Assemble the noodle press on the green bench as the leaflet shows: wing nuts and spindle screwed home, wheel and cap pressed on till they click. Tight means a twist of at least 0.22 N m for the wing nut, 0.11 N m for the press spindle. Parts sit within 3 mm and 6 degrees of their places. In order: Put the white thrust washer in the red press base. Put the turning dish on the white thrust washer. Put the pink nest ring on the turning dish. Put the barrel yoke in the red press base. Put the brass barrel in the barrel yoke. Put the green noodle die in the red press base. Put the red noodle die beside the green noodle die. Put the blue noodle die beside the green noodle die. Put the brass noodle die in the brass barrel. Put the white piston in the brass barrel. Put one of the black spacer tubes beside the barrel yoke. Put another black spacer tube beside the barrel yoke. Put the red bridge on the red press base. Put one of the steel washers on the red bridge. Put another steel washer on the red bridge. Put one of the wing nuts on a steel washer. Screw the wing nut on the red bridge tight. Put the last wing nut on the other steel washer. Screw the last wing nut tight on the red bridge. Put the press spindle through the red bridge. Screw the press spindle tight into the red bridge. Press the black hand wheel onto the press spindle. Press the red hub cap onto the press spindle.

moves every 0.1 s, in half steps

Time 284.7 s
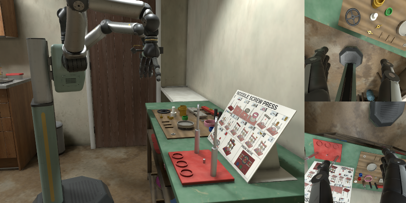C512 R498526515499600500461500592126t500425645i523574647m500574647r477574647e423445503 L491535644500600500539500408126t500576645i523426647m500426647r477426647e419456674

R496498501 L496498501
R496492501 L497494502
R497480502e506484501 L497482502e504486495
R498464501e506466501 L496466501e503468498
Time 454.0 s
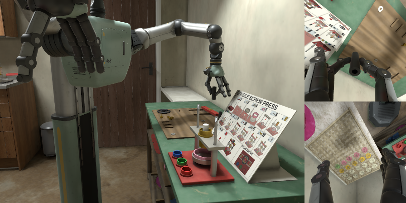C512 R460504352499600501541500591126t500425645i523574647m500574647r477574647e401423398 L582552549501600500440500580016t500517644i523416643m500484645r477421645e540463607

L469474388498520501500e528454421
L470476387498520501500e525454414
L470476387500520500500e524466409
L470480387500520500500e523478408
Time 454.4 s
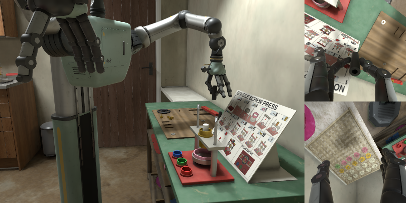C512 R460504351499600501541500591126t500425645i523574647m500574647r477574647e401423398 L576547524500600501453499589016t500517644i523416643m500484645r477421645e546454588

L473482388498520501500e517480407
L473484388498518501500e512484403
L473482388497516500500e508488401
L473484388499516498500e503490398
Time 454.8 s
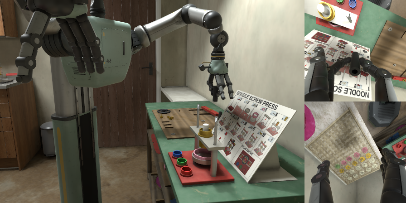C512 R460504351499600501541500591126t500425645i523574647m500574647r477574647e401423398 L570544502500600501465499594016t500517644i523416643m500484645r477421645e548450567

L472484386499516498500e495492391
L473486388498512501500e488496394
L473486388498510501500e478496391
L473488388499510498500e465488386
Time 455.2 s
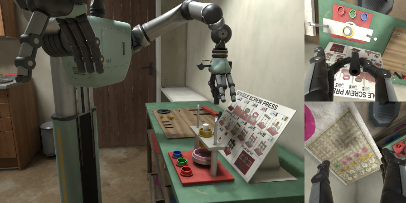C512 R460504351499600501541500591126t500425645i523574647m500574647r477574647e401423398 L564540473499600501476499597016t500517644i523416643m500484645r477421645e546449543

L474488389499508498500e457492387
L476488398e459506396
L478490411e460514410
L482494429
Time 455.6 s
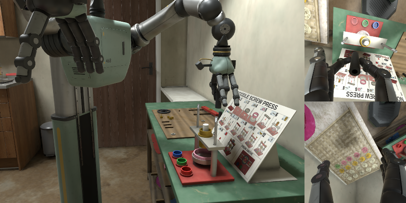C512 R460504351499600501541500591126t500425645i523574647m500574647r477574647e400423399 L559538452500600501479499598016t500517644i523416643m500484645r477421645e536448520

L486496445
L491498464
L494500479
L497500492
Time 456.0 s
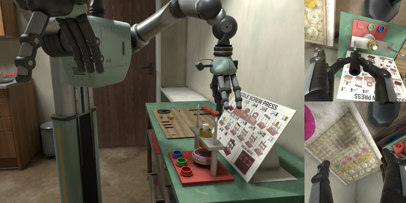C512 R460504351499600501541500591126t500425645i523574647m500574647r477574647e400423399 L556538440500600501479499598016t500517644i523416643m500484645r477421645e531451510

hold
L499498506499502498500
hold
hold
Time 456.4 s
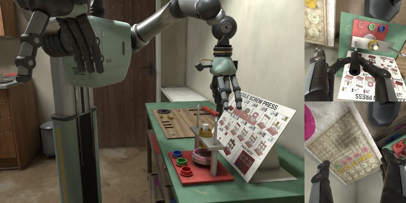C512 R460504351499600501541500591126t500425645i523574647m500574647r477574647e400423399 L556538440500600500480500598016t500517644i523416643m500484645r477421645e531451511

hold
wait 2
L499498506
hold
L499498506
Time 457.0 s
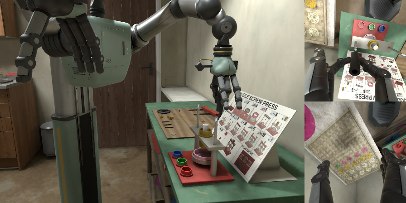C512 R460504351499600501541500591126t500425645i523574647m500574647r477574647e401423399 L556538440500600500480500598016t500517644i523416643m500484645r477421645e531451511

hold
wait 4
L493510508494500499500
L486518511489500498500
L484518512486500498500
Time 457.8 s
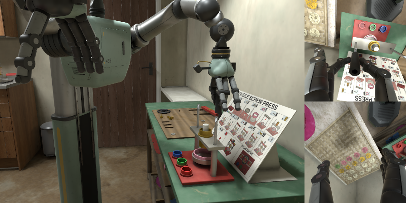C512 R460504351499600501541499591126t500425645i523574647m500574647r477574647e401423399 L555540441501600496480504598016t500517644i523416643m500484645r477421645e535451515

L487514510486500498500
L492512506
L494510502497500500500
L497506500
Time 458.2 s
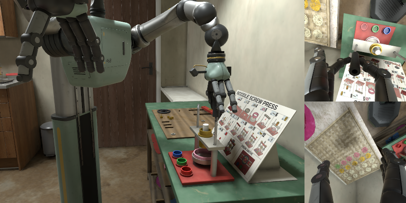C512 R460504351499600501541500591126t500425645i523574647m500574647r477574647e401423399 L553543441502599490480510597016t500517644i523416643m500484645r477421645e539453521

L499502498
L500504497
L502504499503500500500
L502502499511500502500
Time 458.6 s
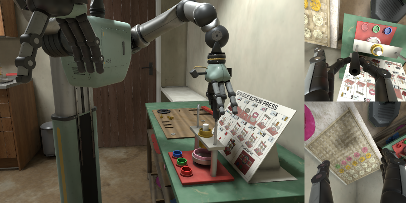C512 R460504351499600501541500591126t500425645i523574647m500574647r477574647e401423399 L554544440502600491480510598016t500517644i523416643m500484645r477421645e539454519

L499502498517500502500
hold
L497498502503500500500
hold
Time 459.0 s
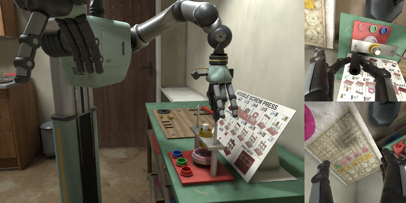C512 R460504351499600501541499591126t500425645i523574647m500574647r477574647e401423399 L553545440501600499480502598016t500517644i523416643m500484645r477421645e534454513

hold
hold
hold
L498518501
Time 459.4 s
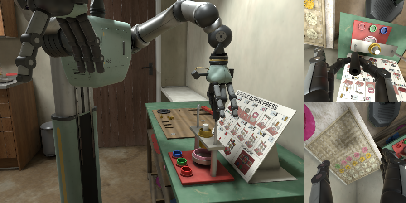C512 R460504351499600501541500591126t500425645i523574647m500574647r477574647e401423399 L554545440501600498480502598016t500517644i523416643m500484645r477421645e534454513

L500538503
L498548504
L498552504
L498554504e503530488
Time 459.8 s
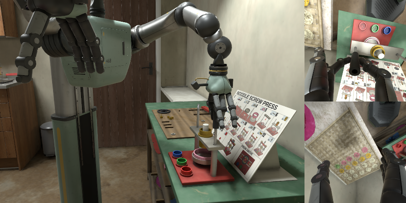C512 R460504351499600501541500591126t500425645i523574647m500574647r477574647e401423399 L554555440500600499480501598016t500517644i523416643m500484645r477421645e536460512

L497552502t500489496i500496498m500516494
L497548502t500496499i500499499m500506498
L498546504t500501500i500501500m500499500
L498536504i500501501
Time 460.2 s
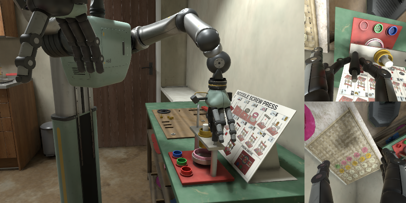C512 R460504351499600501541500591126t500425645i523574647m500574647r477574647e400423399 L554566440500600499480501598018t500518644i523416643m500482646r477421645e537467510

L498522504t500501500
L498508504t500501500m500500499
L500500503t500504500i500497499m500497500r500496498
Lt500505500m500496500
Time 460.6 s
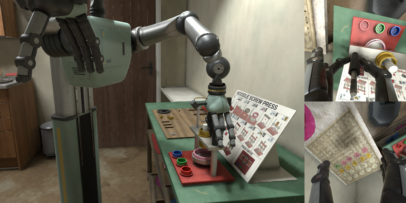C512 R460504351499600501541500591126t500425645i523574647m500574647r477574647e400423399 L554569440500600499480502598021t500519644i523415643m500481645r477421645e538469510

Li500497498r500495497
L500494503t500503500i500493495r500488493
L500474503t500502501i500488491m500499501r500487492
L498450504t500503501m500497501r500487491
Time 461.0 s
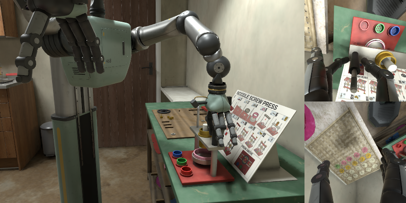C512 R460504351499600501541500591126t500425645i523574647m500574647r477574647e401423399 L554567440500600498480502598029t500524644i523410639m500477646r477409638e538468510

L498420504t500504501i500492494r500490492
L498398507t500503500r500492494e481438504
L501386514i500496497
L503386528503498500500i500496496m500499500r500497498
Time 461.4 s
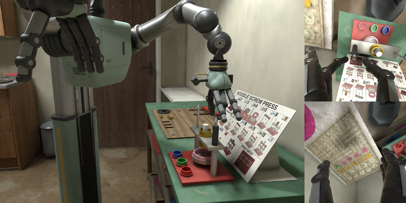C512 R460504351499600501541500591126t500425645i523574647m500574647r477574647e400423399 L554547441501600498480502598035t500527645i523403634m500475647r477398630e535454514

L507396550504496502500i500496496
L513408570501492502500e493430558
L515432594501490502500i500495495e504436579
L517454610501488502500r500499499e517458592
